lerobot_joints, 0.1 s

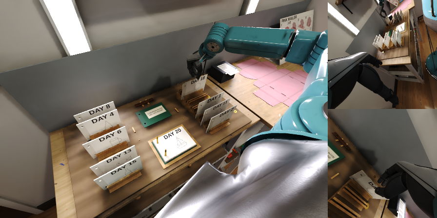R joints 94 89 -96 103 61 -58 31, 446 -551 987, -11 -18 -98, 97 -21 -7, 14, tips 15 32 124, 21 61 126, 4 62 125. L joints 60 95 -52 124 114 -59 -36, 361 330 1055, 0 0 -100, -49 87 0, 96, tips 15 12 123, 21 -106 124, 4 -106 125. Torso joints 334. Base. Head -42 48. Camera 117 -53 1388, 50 -45 -74, -67 -74 0
{"right_j1.pos": 93.7, "right_j2.pos": 89.5, "right_j3.pos": -96.0, "right_j4.pos": 102.6, "right_j5.pos": 61.3, "right_j6.pos": -57.9, "right_j7.pos": 30.9, "right_grip.pos": 15, "right_thumb_x.pos": 15.3, "right_thumb_y.pos": 32.5, "right_thumb_z.pos": 124.1, "right_index_x.pos": 21.1, "right_index_y.pos": 61.3, "right_index_z.pos": 125.5, "right_middle_x.pos": 4.1, "right_middle_y.pos": 61.5, "right_middle_z.pos": 125.4, "left_j1.pos": 59.7, "left_j2.pos": 94.6, "left_j3.pos": -51.8, "left_j4.pos": 123.7, "left_j5.pos": 114.2, "left_j6.pos": -58.7, "left_j7.pos": -36.4, "left_grip.pos": 100, "left_thumb_x.pos": 15.2, "left_thumb_y.pos": 12.0, "left_thumb_z.pos": 123.1, "left_index_x.pos": 21.2, "left_index_y.pos": -105.7, "left_index_z.pos": 124.2, "left_middle_x.pos": 4.1, "left_middle_y.pos": -106.2, "left_middle_z.pos": 125.3, "t1.pos": 333.8, "forward.pos": 0.0, "left.pos": 0.0, "turn_left.pos": 0.0, "pan.pos": -42.3, "tilt.pos": 47.6}

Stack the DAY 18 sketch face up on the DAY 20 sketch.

{"right_j1.pos": 90.5, "right_j2.pos": 91.6, "right_j3.pos": -98.2, "right_j4.pos": 102.5, "right_j5.pos": 58.2, "right_j6.pos": -48.4, "right_j7.pos": 33.4, "right_grip.pos": 14, "right_thumb_x.pos": 15.4, "right_thumb_y.pos": 32.4, "right_thumb_z.pos": 124.1, "right_index_x.pos": 21.2, "right_index_y.pos": 61.4, "right_index_z.pos": 125.0, "right_middle_x.pos": 4.1, "right_middle_y.pos": 61.7, "right_middle_z.pos": 125.5, "left_j1.pos": 59.7, "left_j2.pos": 94.6, "left_j3.pos": -51.8, "left_j4.pos": 123.7, "left_j5.pos": 114.1, "left_j6.pos": -58.8, "left_j7.pos": -36.3, "left_grip.pos": 100, "left_thumb_x.pos": 15.2, "left_thumb_y.pos": 12.0, "left_thumb_z.pos": 123.1, "left_index_x.pos": 21.2, "left_index_y.pos": -105.7, "left_index_z.pos": 124.2, "left_middle_x.pos": 4.1, "left_middle_y.pos": -106.2, "left_middle_z.pos": 125.3, "t1.pos": 333.8, "forward.pos": 0.0, "left.pos": 0.1, "turn_left.pos": 0.0, "pan.pos": -42.3, "tilt.pos": 47.6}
